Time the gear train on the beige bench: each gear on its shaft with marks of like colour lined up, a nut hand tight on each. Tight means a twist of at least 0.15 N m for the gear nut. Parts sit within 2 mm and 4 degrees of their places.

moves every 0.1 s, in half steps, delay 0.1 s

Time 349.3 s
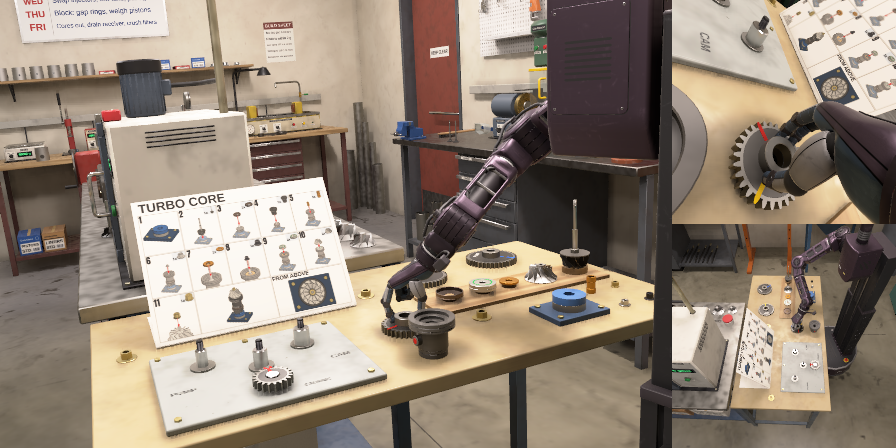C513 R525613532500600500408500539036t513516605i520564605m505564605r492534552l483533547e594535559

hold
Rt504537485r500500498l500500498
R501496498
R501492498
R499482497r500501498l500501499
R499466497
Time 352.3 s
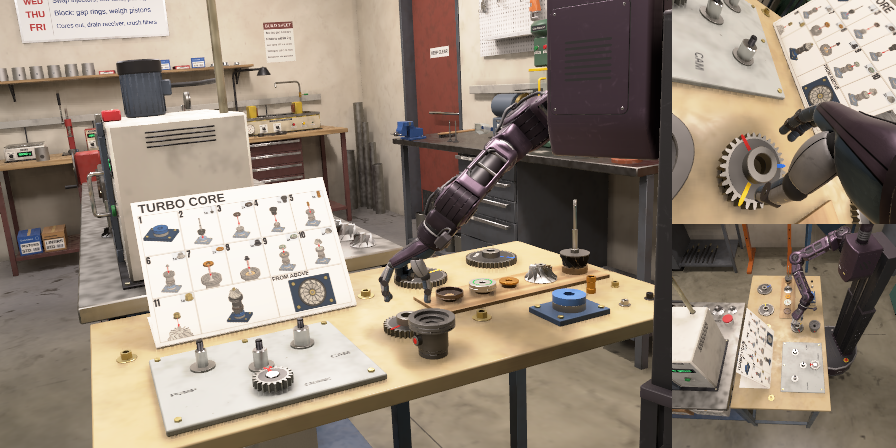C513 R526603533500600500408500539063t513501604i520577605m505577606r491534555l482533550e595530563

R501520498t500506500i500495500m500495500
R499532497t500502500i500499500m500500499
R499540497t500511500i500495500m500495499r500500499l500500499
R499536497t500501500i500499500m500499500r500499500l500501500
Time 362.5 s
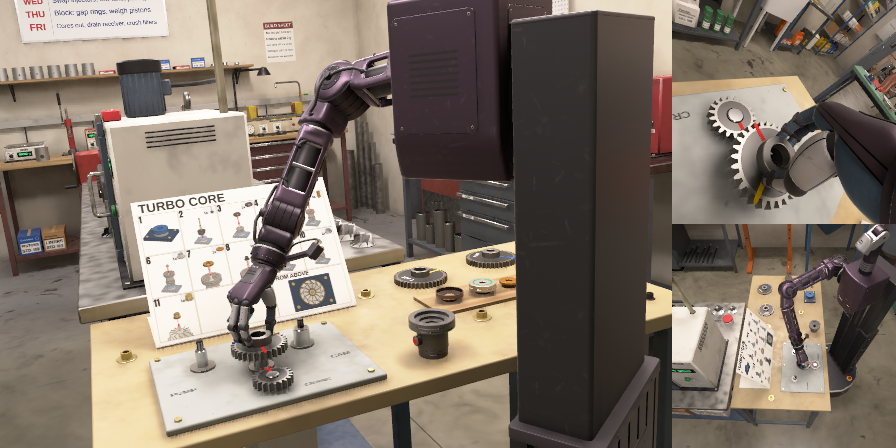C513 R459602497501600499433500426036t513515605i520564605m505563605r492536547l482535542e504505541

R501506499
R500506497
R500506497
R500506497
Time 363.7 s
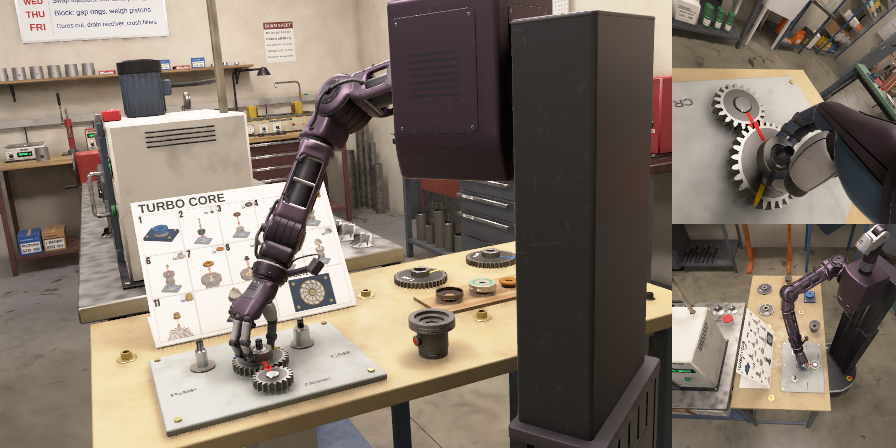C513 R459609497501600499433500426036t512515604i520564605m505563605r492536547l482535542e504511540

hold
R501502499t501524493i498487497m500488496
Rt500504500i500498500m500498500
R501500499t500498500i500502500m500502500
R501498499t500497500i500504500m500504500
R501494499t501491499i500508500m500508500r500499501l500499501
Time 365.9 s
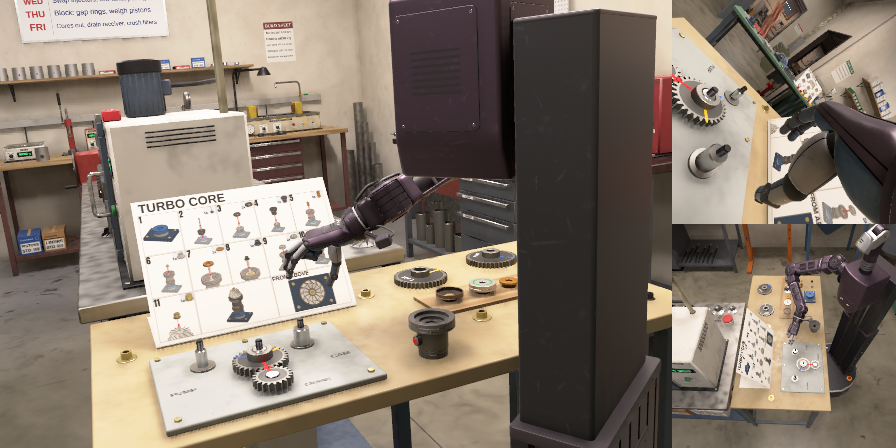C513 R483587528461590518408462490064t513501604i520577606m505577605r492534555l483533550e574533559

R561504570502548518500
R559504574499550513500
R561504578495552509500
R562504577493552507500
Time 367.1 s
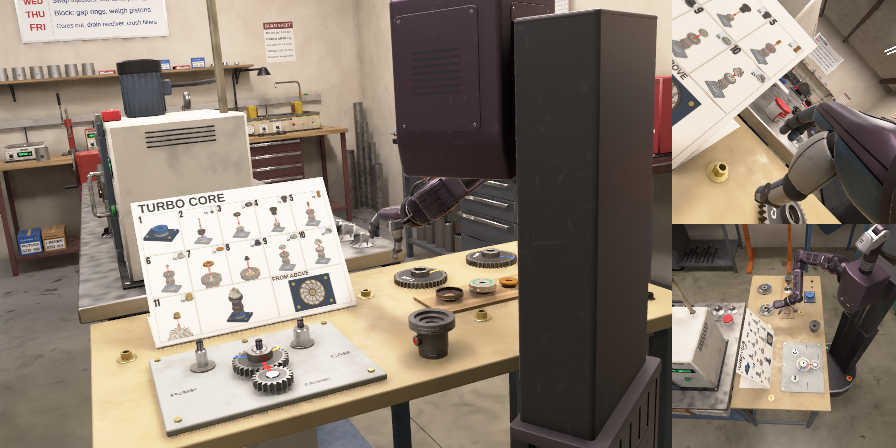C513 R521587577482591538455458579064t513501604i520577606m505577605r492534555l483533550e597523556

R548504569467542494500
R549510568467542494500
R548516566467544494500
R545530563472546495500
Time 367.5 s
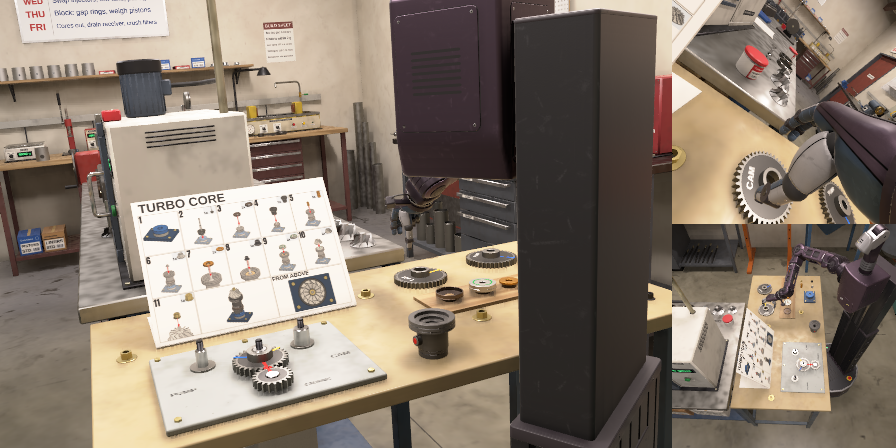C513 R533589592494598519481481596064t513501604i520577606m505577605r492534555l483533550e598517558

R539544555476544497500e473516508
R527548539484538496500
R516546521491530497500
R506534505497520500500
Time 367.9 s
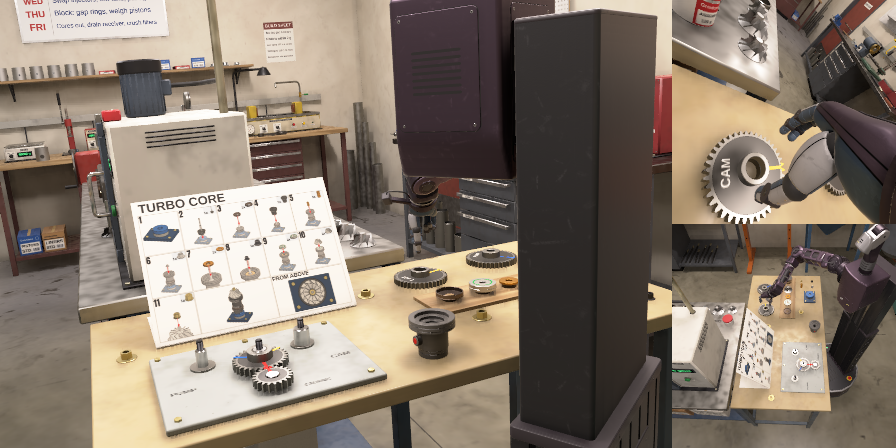C513 R541598603500600501512499599064t513501604i520577606m505577605r492534555l483533550e594519559

R503518500500510500500
R500506497501504499500
hold
R499500499
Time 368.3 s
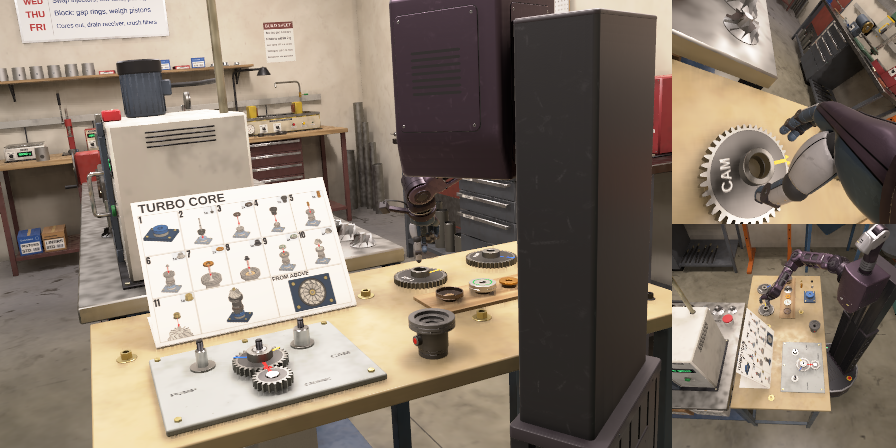C513 R542603604500600500522500598064t513501604i520577606m505577605r492534555l483533550e591523559

hold
R499500499t500506501i500496500m500495501
R497508497
R497520494t500505500i500496500m500496500
R497532494t500504500i500499500
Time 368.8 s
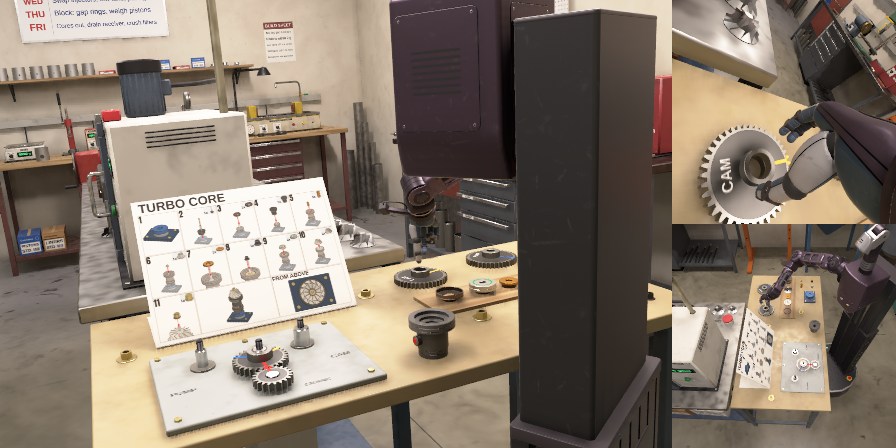C513 R542603604500600500522500598057t513505605i520575606m505574606r492534555l483533550e591524559

R498540496t501516499i500493500m500493499r500500498l500500499
R497536497t500505500i500497500m500497500r500499500l499500500
R497526497t500497500i500499500m500501500l500500501
R499514499t500492500i500503500r500500501l500500501
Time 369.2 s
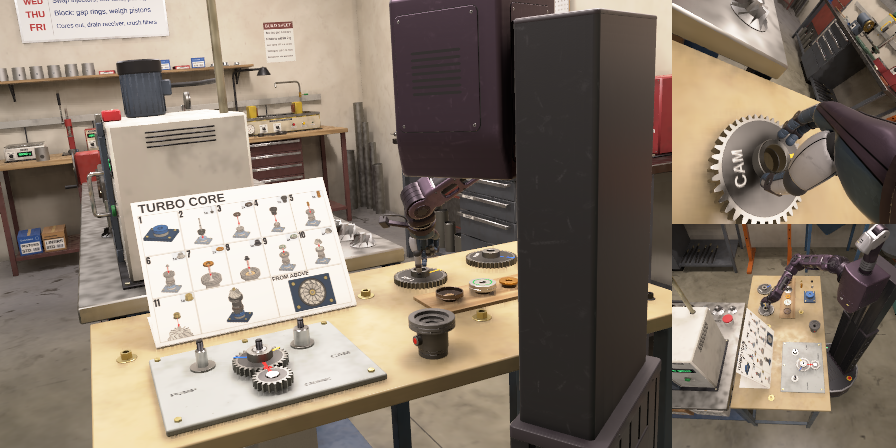C513 R541611604500600500522500598042t513514605i520569606m505568605r492534554l482533549e588529558

hold
Rt500497500
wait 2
Rt500501500
Rm500499500
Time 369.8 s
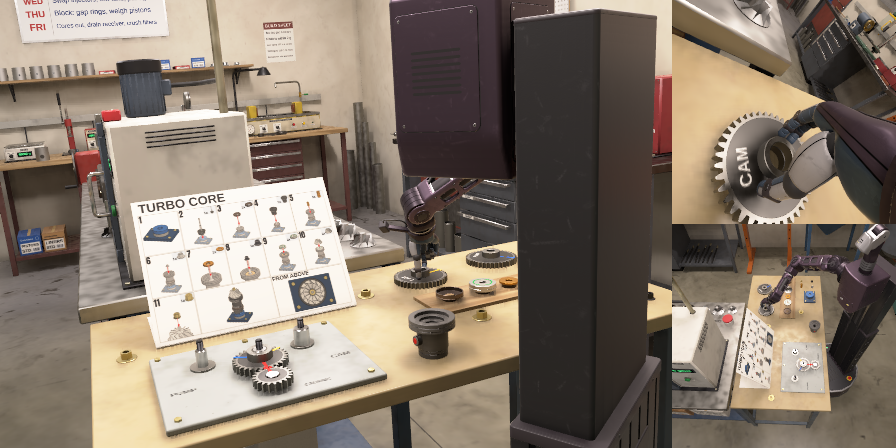C513 R541613604500600500522500598053t513506605i520572606m505572605r492534555l482533550e587530557

R497498500t500507500i500497500m500496500r500500499l500500499
Rt501513499i500494500m500493499r500500497l500500498
Rt500499500i501500500m500501500r499500500l500501500
Ri500502500r500500501l500500501
R499500499t500493500r500500502
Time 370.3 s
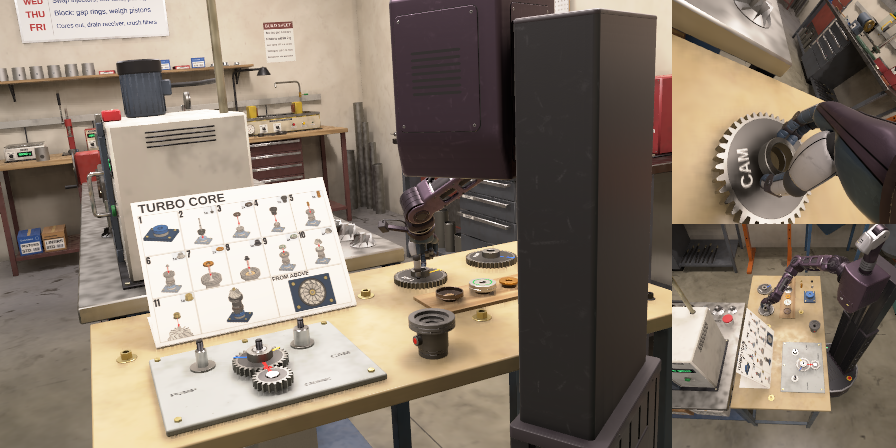C513 R541613604500600500522500598045t513511605i520569606m505569605r492534554l482533549e587530557

Rt500497500
hold
R500498497t500508500i500493500m500492500
R501498496t500512500i500489500m500488500
R503498497i500489500m500488500
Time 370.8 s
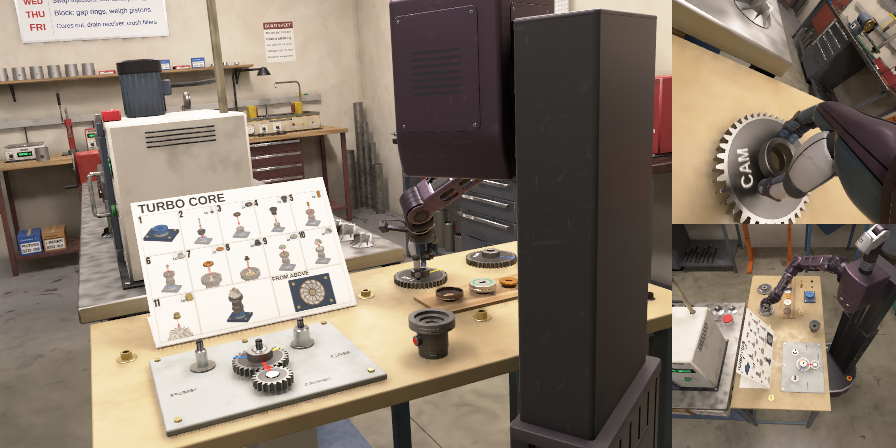C513 R541613604500600500522500598046t513510605i520568606m505568605r492534556l482533550e587530557

R503498497t500511500i500487500m500494501
Rt500510498i499495499m500496498r500500499l500500499
Rt502525494i498489497m499489496r500500498l501500498
Rt503537486i497482494m499482493
Rt503537486i498480494m499482493r500500497l501500498
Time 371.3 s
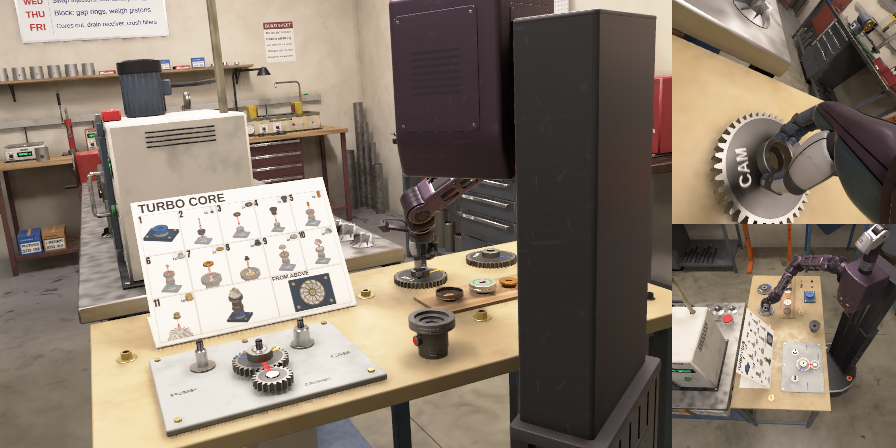C513 R541613604500600500522500598037t513514605i520564606m505564605r492534555l482533549e587530557

Rt504538485i498478494m500479493l501500498
R501496499r500500498
R501490499r500500498l500500498
R500482497m499479492r500500498l500500498
R500464497
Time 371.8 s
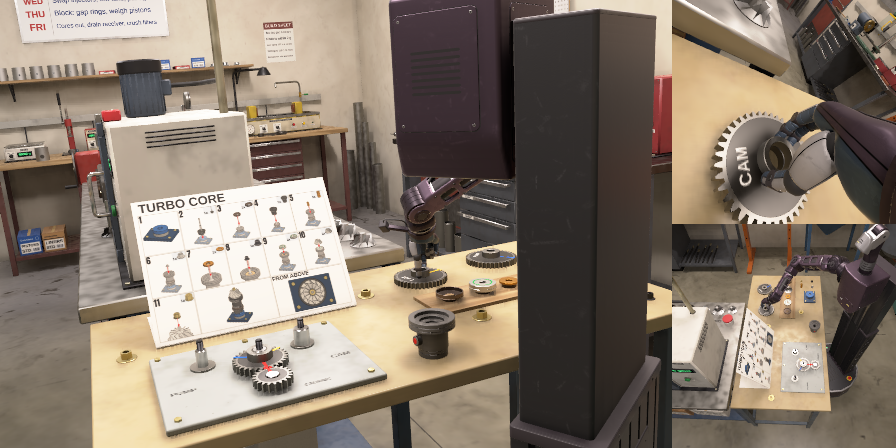C513 R541613603500600500522500598036t513515605i521563606m506564606r492534552l483533547e587530557

R499446499501498501500t504538484r500500498l500500498
R498436496501492501500
R497430492500482500500
R494434489500472500500r499501498l500501499
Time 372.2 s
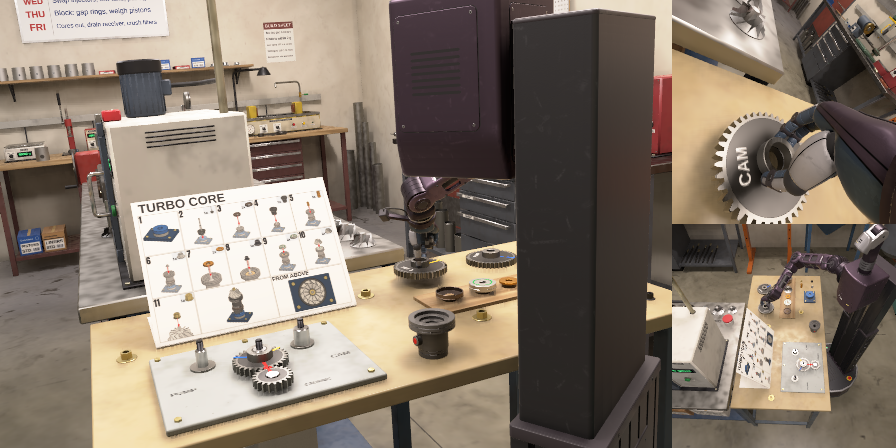C513 R541604603500600500518500598036t513515605i521563606m505564606r492534549l482533544e592522558

R491442483500466500500
R486454474500462500500
R483458465500460500500
R481466458500462500500
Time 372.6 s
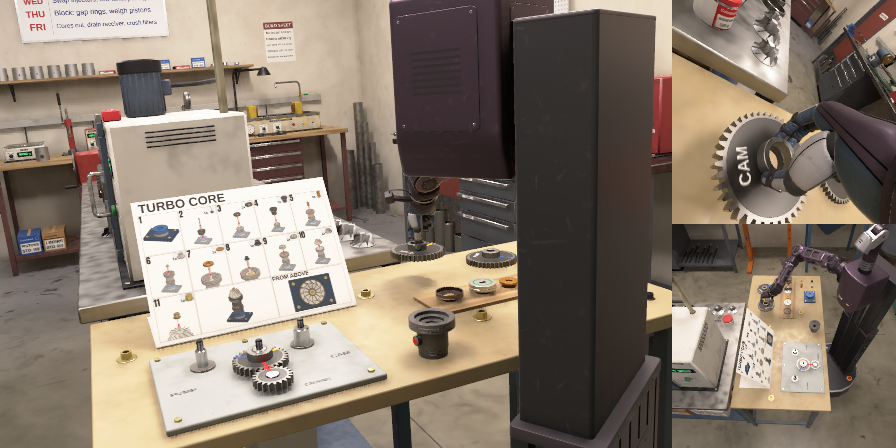C513 R540595600500600500496500600036t513515605i521563606m505564606r491534548l482534543e597516559

R480470454500462500500
R477474451500460500500
R478478450500460500500
R480482448500462500500
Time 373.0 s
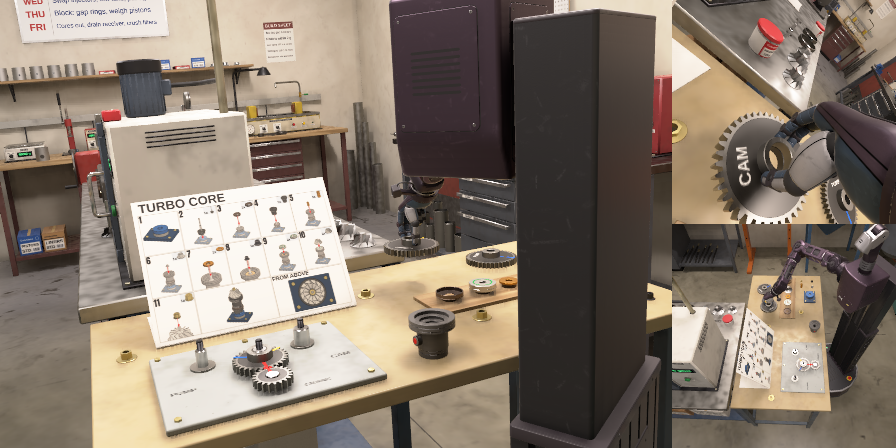C513 R535589591500600500464500593035t513515605i521563606m505564606r491534548l482534543e601511558

R480484448500462500500
R478484447499462501500
R478486447499462501500
R480488448500462500500
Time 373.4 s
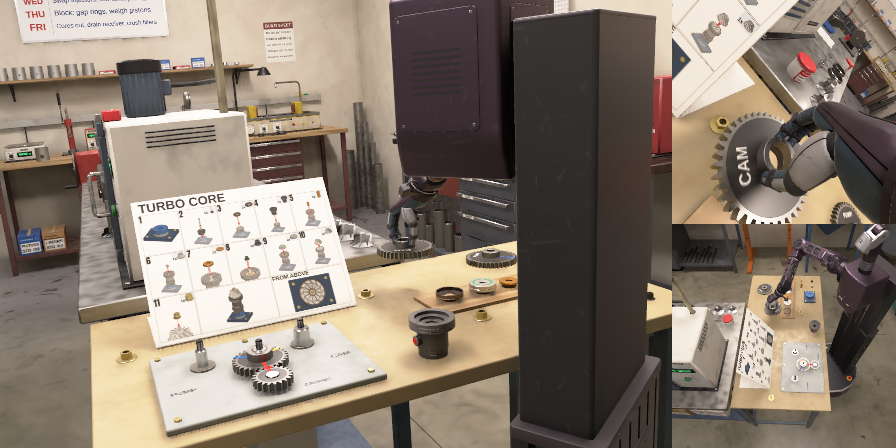C513 R530588580500600500440500580035t513515605i521563606m505564606r491534548l482534543e603509557

R483490448500462500500
R483492448500462500500
R481492450500462500500
R480492448500460500500
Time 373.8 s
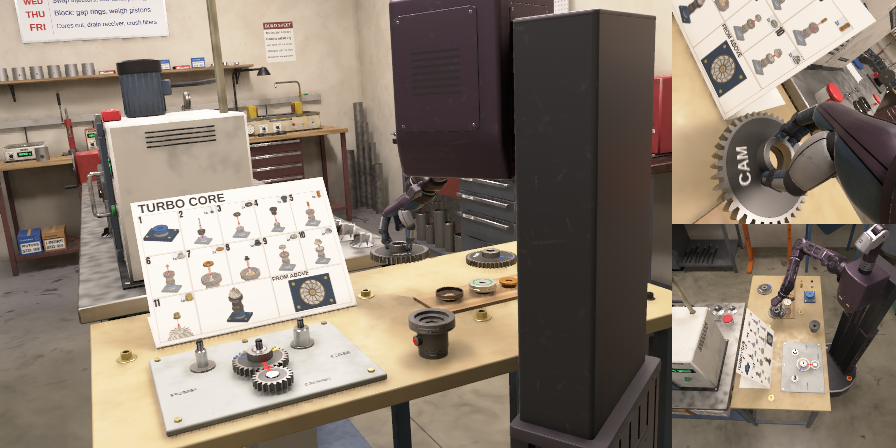C513 R527588572501600500422500563035t513515605i521563606m505564606r491534548l482534543e603509557

R481492453500460500500
R481492453499462501500
R481490455499462501500
R480492457500462500500
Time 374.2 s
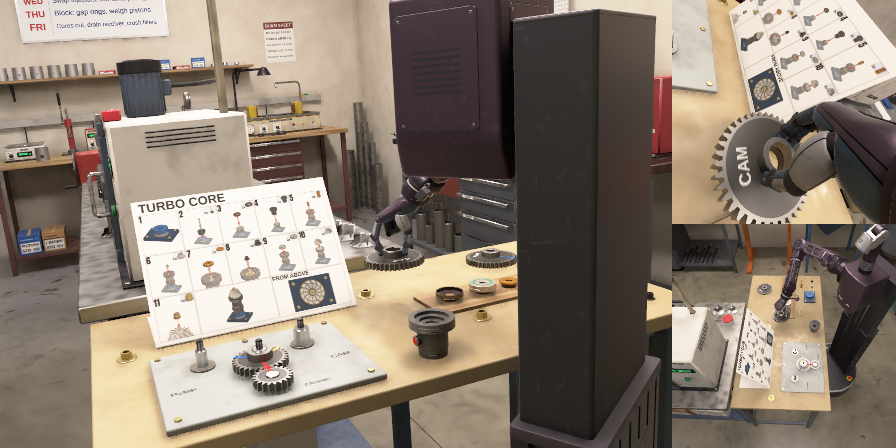C513 R523588562500600500407500538036t513515605i521563606m505564606r491534548l482534543e602510557

R480492460500462500500t502538485r500501499l500501500
R479492461500460500500
R477492463500462500500
R476492464500462500500e476504511
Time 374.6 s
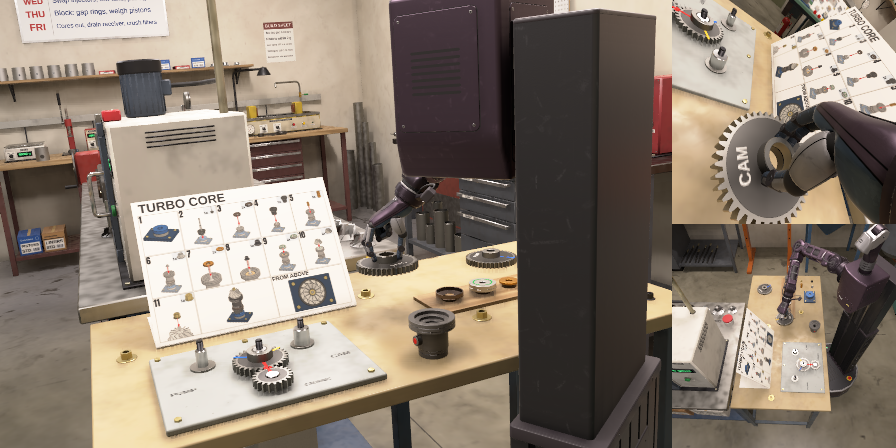C513 R519588554500600500401500510036t513515605i521563606m505564606r491535547l482534543e600512558

R475492466500460500500e472504512
R475490468500460500500e474504511
R473492467500462500500e469510510
R472492468500462500500e465510511
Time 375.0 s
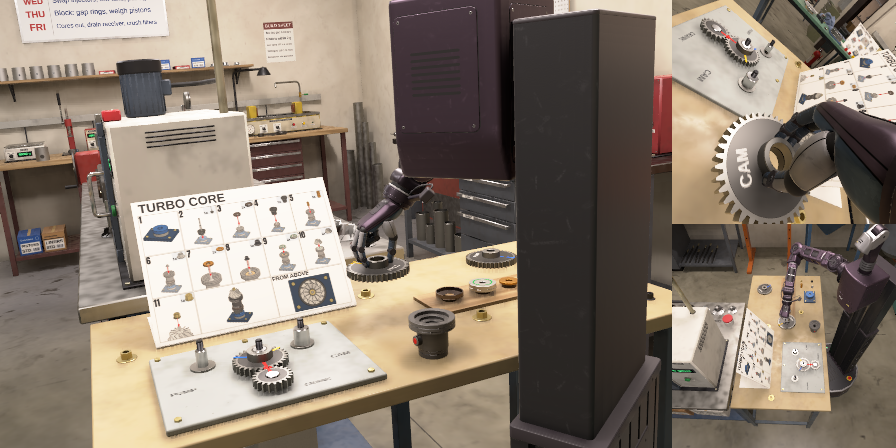C513 R513588547500600500402500482035t512515605i521563606m505564606r491535547l482535543e594514561

R471492470500460500500
R468490473500460500500
R468492473500462500500t505538484i496478493r500501500l500501499
R466492472500462500500
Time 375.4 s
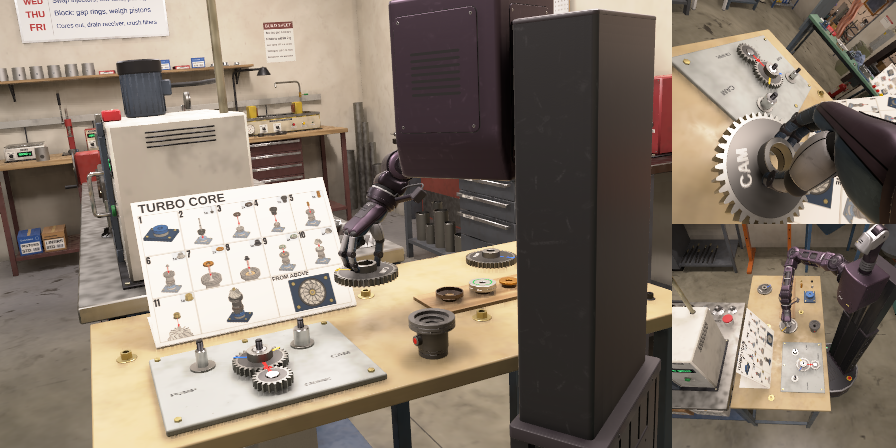C513 R507588542501600500411501454035t512515605i521563606m505564606r491535547l482535543e586517563

R465492473500462500500
R464490472500462500500
R464490472501462501500
R462492470500460500500
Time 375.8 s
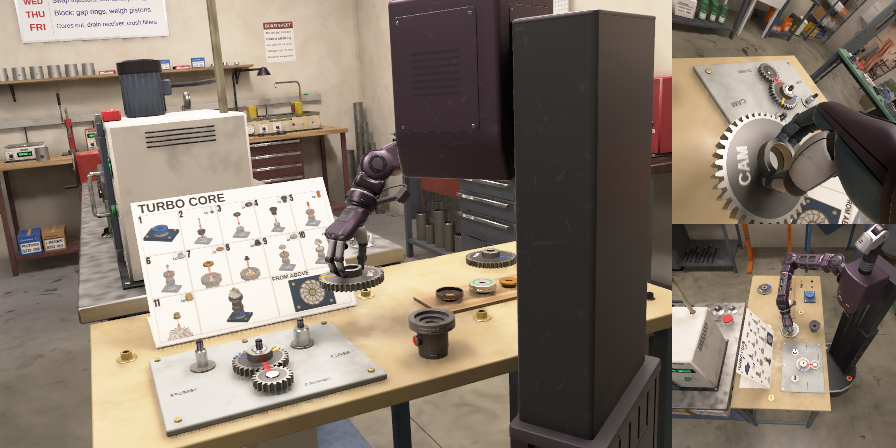C513 R500588537501600500427500431036t513515605i519563606m504563606r491536547l481536542e575521564

R462492470500460500500
R462492470500462500500t502538485
R463494469500462500500
R463496469501462501500
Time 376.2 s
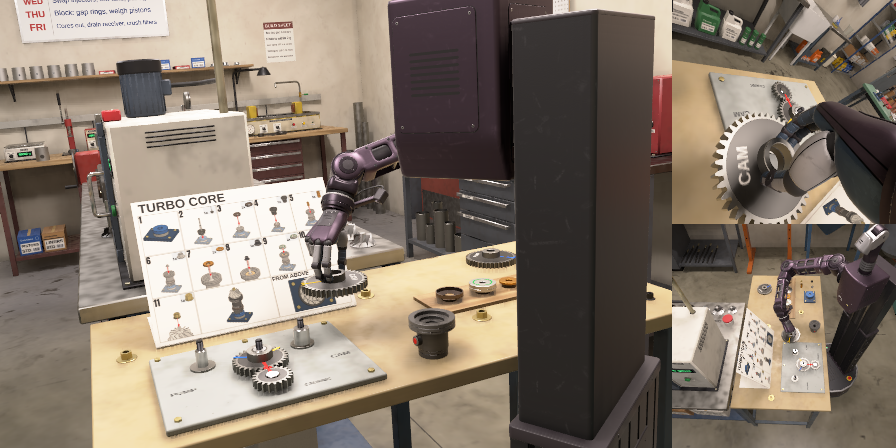C513 R491588531501600500450500413036t514515605i519563606m504563606r491536547l481536542e562525564

R463496466501462501500e433508487
R465498465500462500500e430506484
R466500466500462500500e433506481
R469504466500462500500e434510477
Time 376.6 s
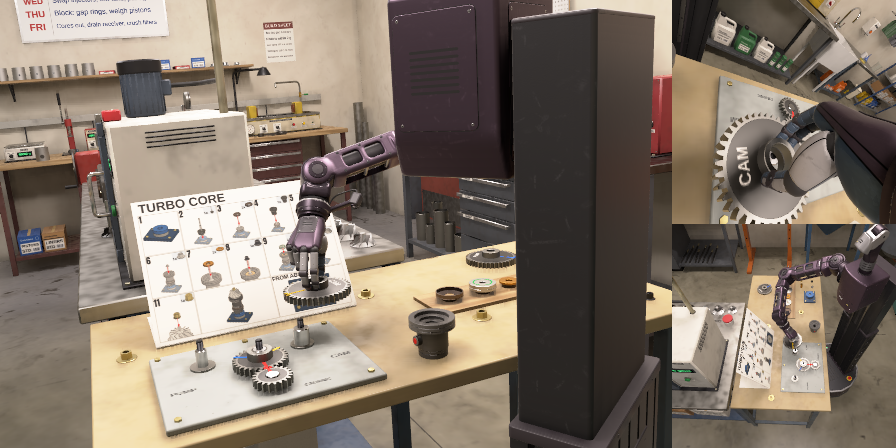C513 R484589525500600500476500403036t513515605i519563606m504563606r491536547l481536542e548527561

R472504466501464501500e438508475
R478508471501468501500e448508476
R486510479500472500500e457506479
R492508488500480500500e471500487
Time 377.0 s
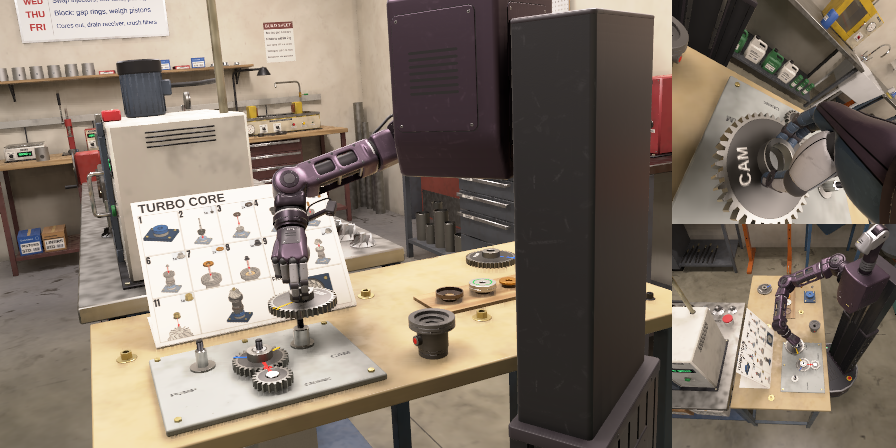C513 R477592519500600500503500400036t513515605i519563606m504563606r491536547l481536542e535530556

R495502493501490501500e483494495
R500496494501496501500t502538485i499478494m501479491e494494500
Re496496502
hold
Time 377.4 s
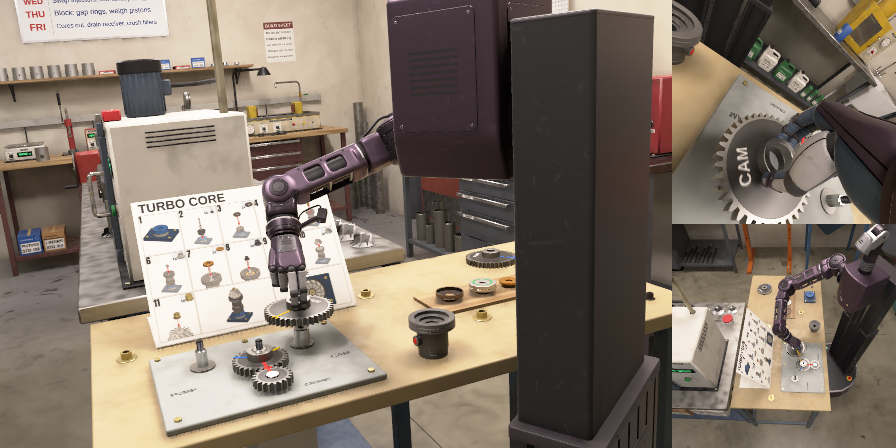C513 R476595517500600500513500401036t513515605i519563606m504563606r491536547l481536542e531530553

hold
hold
R501492499
R503492497
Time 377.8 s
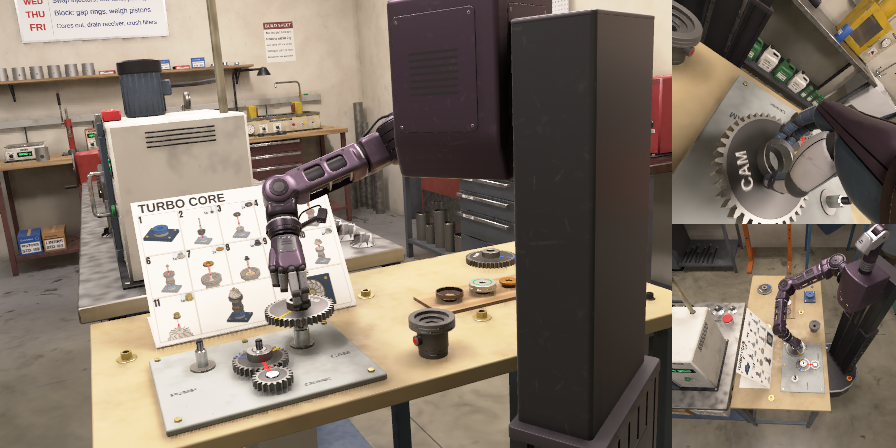C513 R476595517500600500513500401036t510515604i521562606m506563606r491536547l481536542e531530554

hold
Rt506539485m499480492
hold
hold
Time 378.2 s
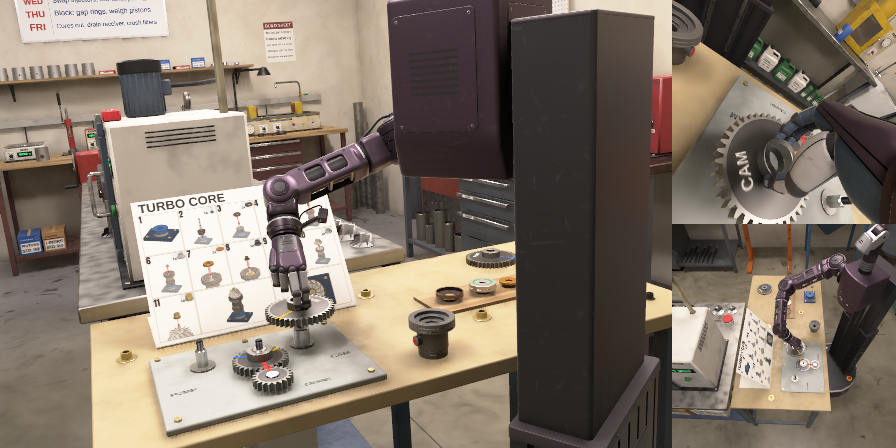C513 R476595517500600500513500401036t510515604i521562606m507563606r491536547l481536542e531530554

R500492497500502500500
R500494497497508500500t507539485
R500498497497512500500
R500502497
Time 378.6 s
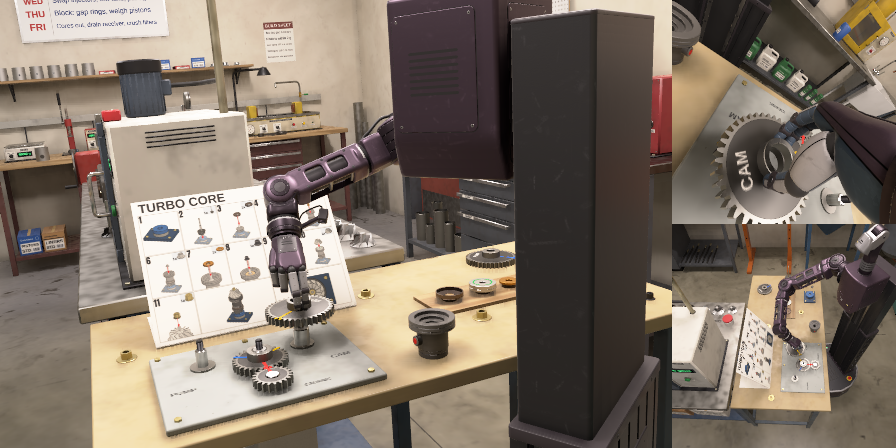C513 R476595517500600499510499401036t511514605i521562606m507564606r491536547l481536542e532530554

R500504497
R500504497
R501502496
R501502496500502500500
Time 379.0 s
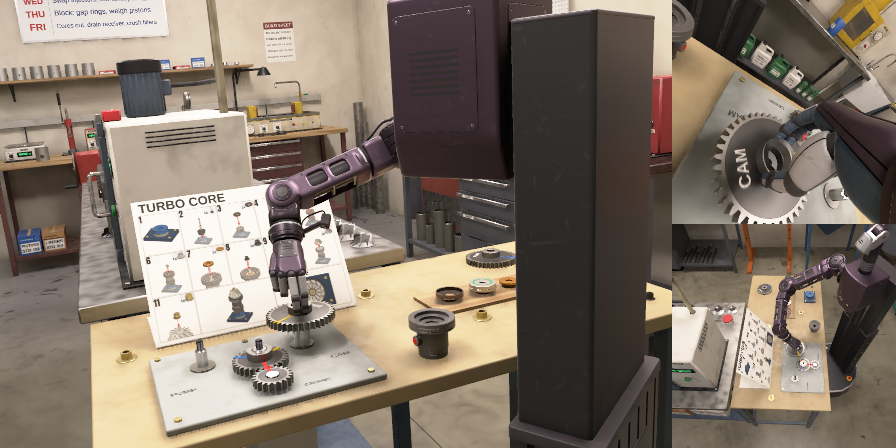C513 R476598517500600499507499400036t513514605i521562606m507563606r491536547l481536542e532532553

R501502496
R500502497
R500502497t506539484m498480491
R500504497
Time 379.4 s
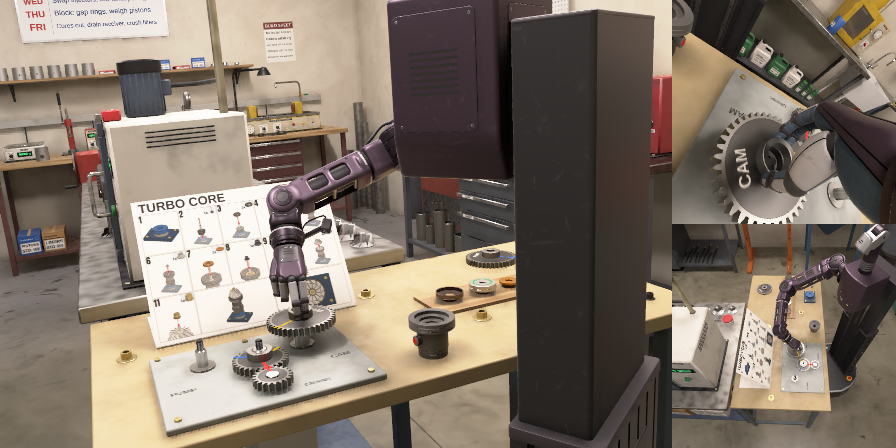C513 R476600517500600498506498400036t513514605i521562606m507563606r491536547l481536542e532533552

R501504496
R503502497
R503502497
R501504499
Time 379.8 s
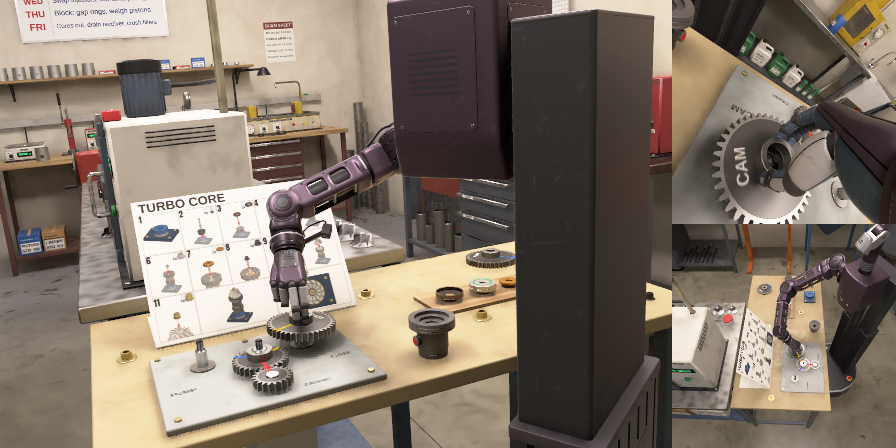C513 R476602517500600498506498400036t515514605i521562606m506562605r491536547l481536542e532534551

R501506499
R501504499
R503504497
R503504497
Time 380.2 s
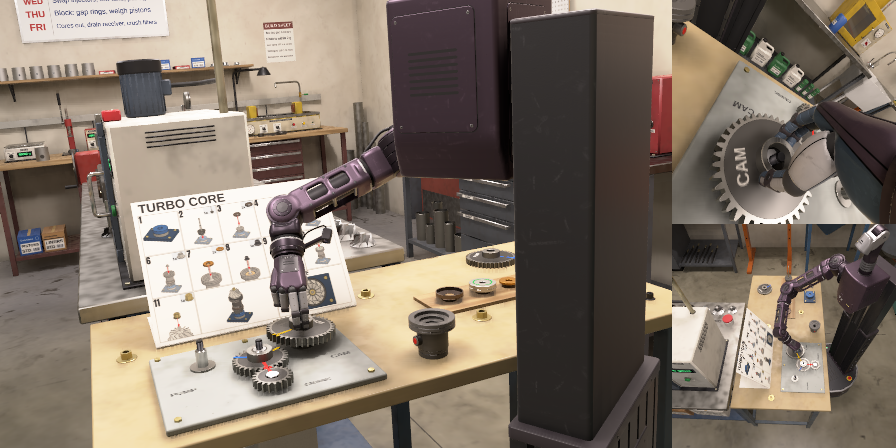C513 R476604517500600498506498400036t515514605i521562606m506563605r491536547l481536542e532535550

R504504498
R504506498t503540484i496479493m499481492
R504508498
R504512498
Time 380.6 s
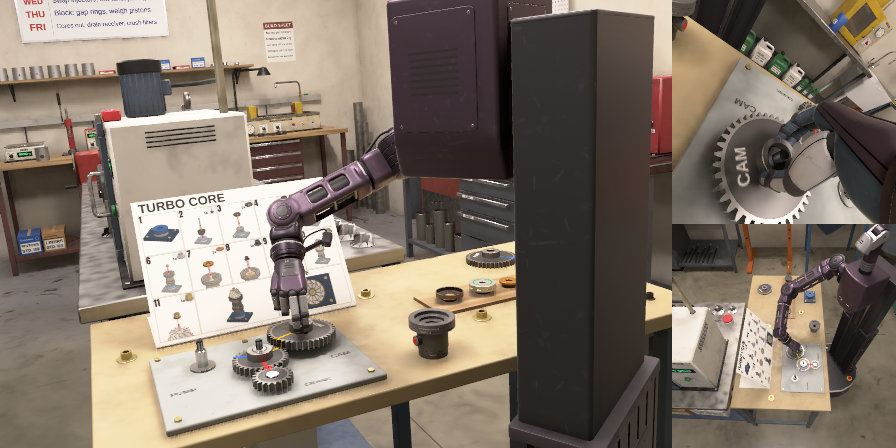C513 R476606517500600498506498400036t514514605i520562605m506562605r491536547l481536542e531536549

R501512499
R500492497
R501492499
R501496499500500500500
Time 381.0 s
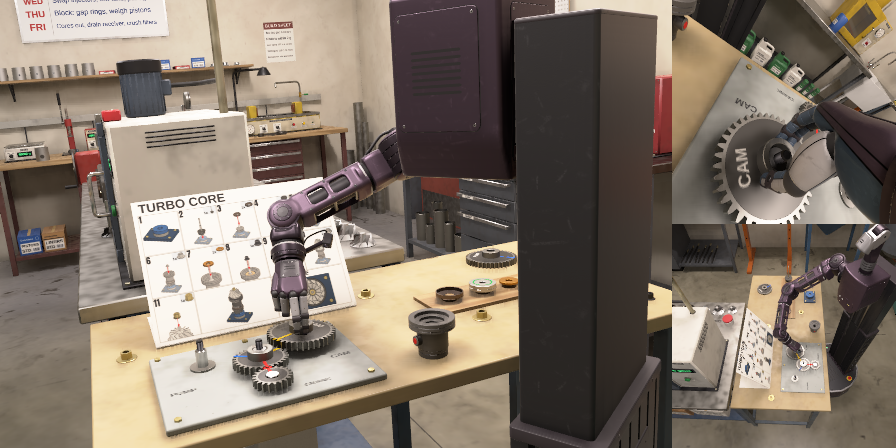C513 R476606517500600498506498400036t514514605i519562605m506562604r491536547l481536542e531536549

R501494499
hold
hold
hold
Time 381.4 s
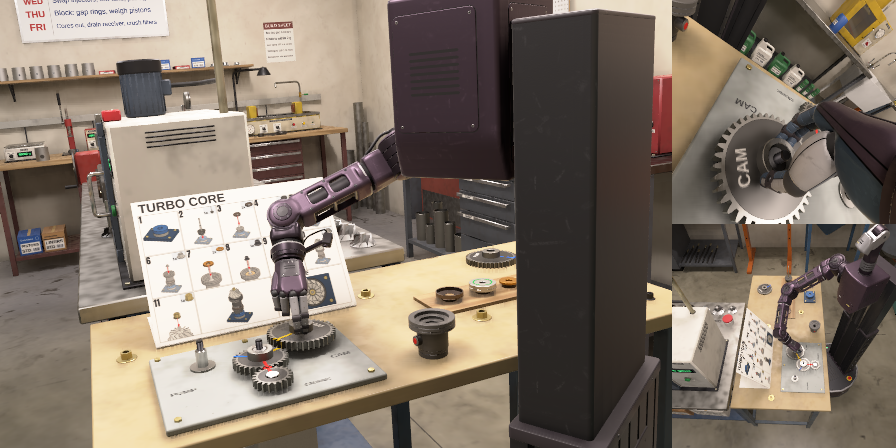C513 R476606517500600498506498400036t514514605i519562605m506562604r491536547l481536542e531537549

R501492499t503540484i498480494m499481493
R501490499
R501490499501502501500
R501490499501504501500
R500494497500504500500
R500498497
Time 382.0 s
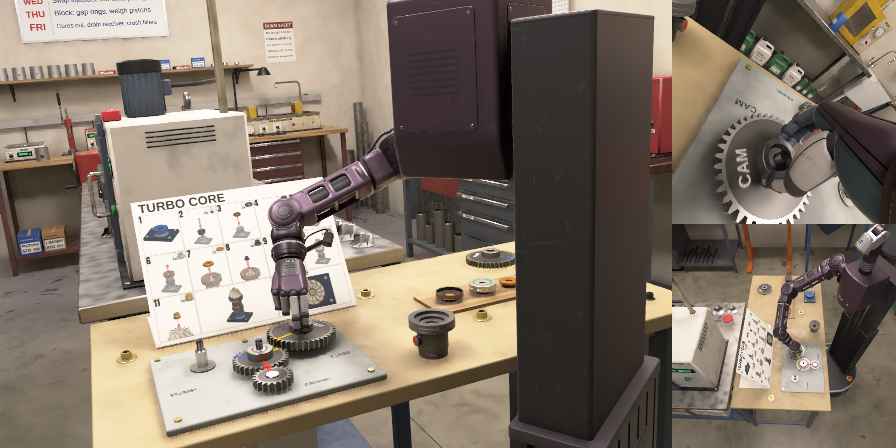C513 R476606517500600498505498400036t513514605i519562605m505563605r491536547l481536542e532536550

R500502497
R500506497
R500508497
R501512499
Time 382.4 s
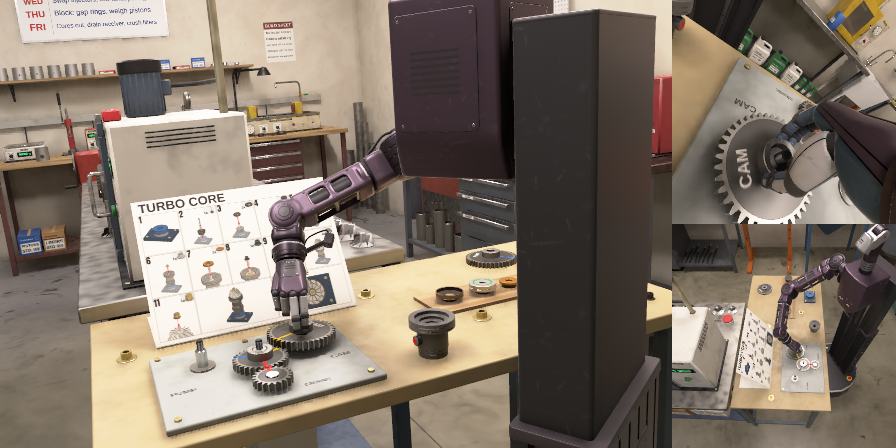C513 R476606517500600498504498400036t512514605i519562605m505563605r491536547l481536542e532537549

R499492499
R500492497
hold
hold
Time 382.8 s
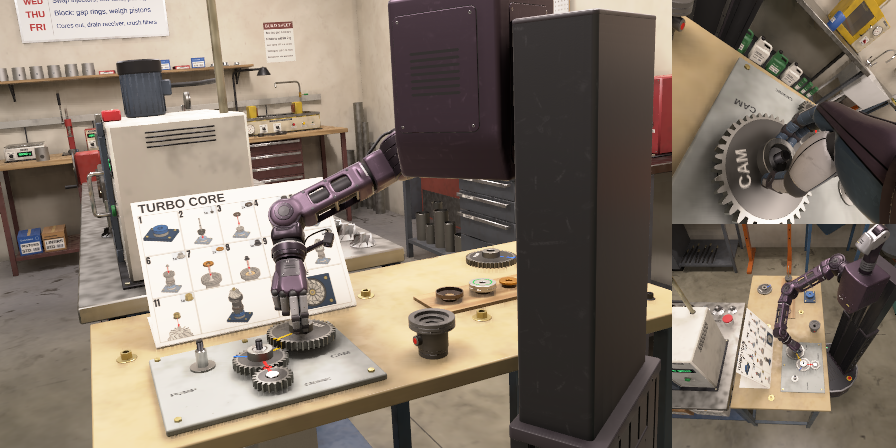C513 R476606517500600498504498400036t512514605i519562605m505563605r491536547l481536542e532537550

hold
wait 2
R500492497
R500490497
R500490497503496500500
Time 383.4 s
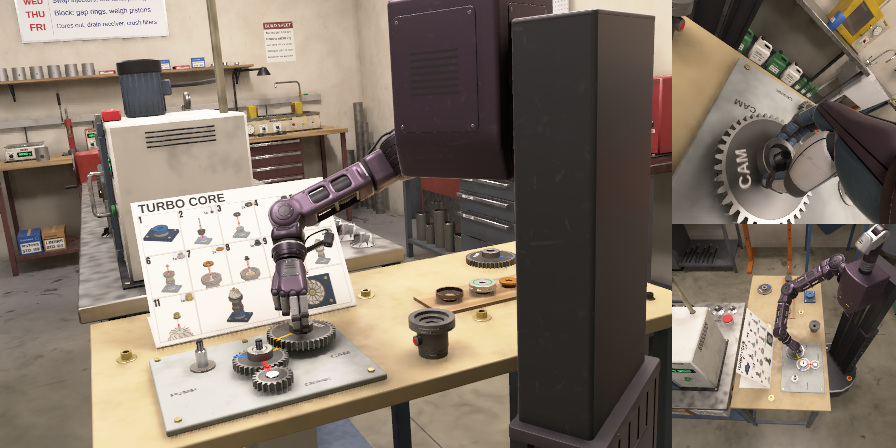C513 R476606517500600498504498400036t512514605i519562605m505563605r491536547l481536542e532537550

R500490497503490500500
R500494497
R501498499
R501502499500500500500
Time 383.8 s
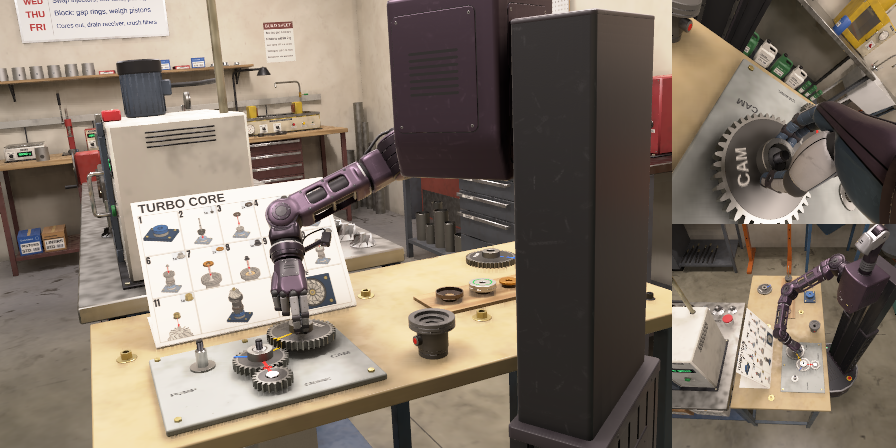C513 R476606517500600499509499400036t514514605i519562605m505563605r491536547l481536542e531537549

R501506499
R501508499
R501512499
R499492499500500500500
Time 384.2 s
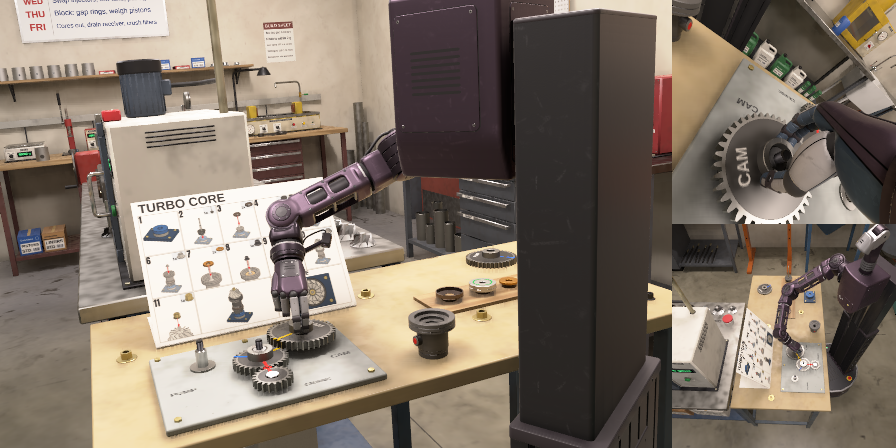C513 R476606517500600498508498400036t514514605i519562605m505562604r491536547l481536542e531537549

R501492499
hold
hold
hold
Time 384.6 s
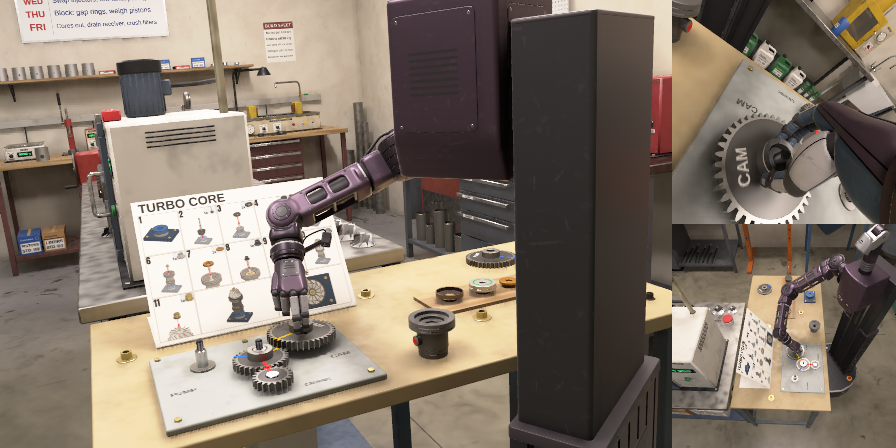C513 R476606517500600498508498400036t513514605i519562605m505563605r491536547l481536542e531537549

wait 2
Rt502540484
R501490499
R501490499503504500500
R500490497503512500500
R500492497500512500500
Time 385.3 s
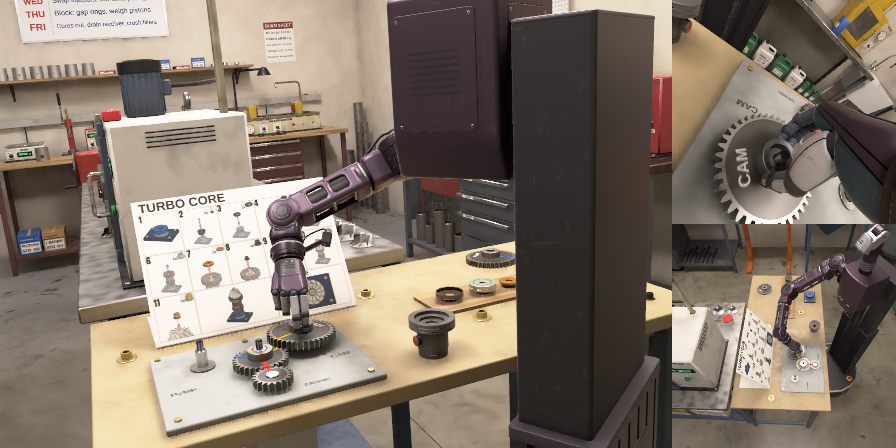C513 R476606517500600498507498400036t513514605i519562605m505563605r491536547l481536542e532537549

R500496497
R500500497500502500500
R500504497
R500508497
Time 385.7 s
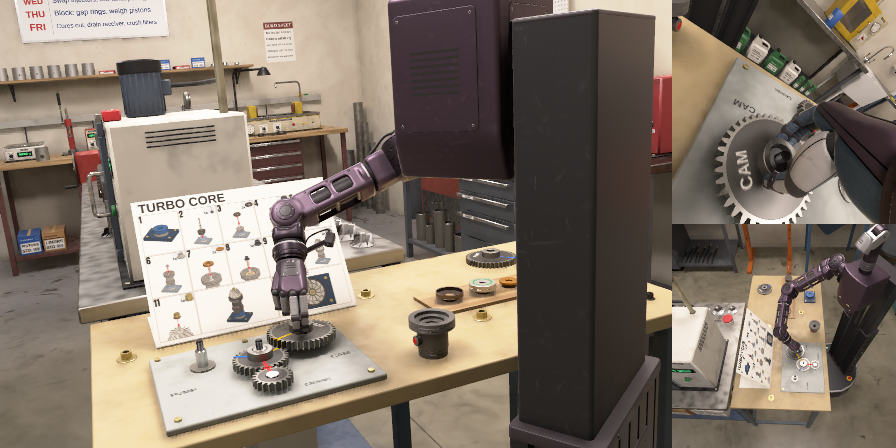C513 R476606517500600498502498400036t511514605i519562605m505563605r491536547l481536542e533537550

R500510497
R499492499
hold
hold
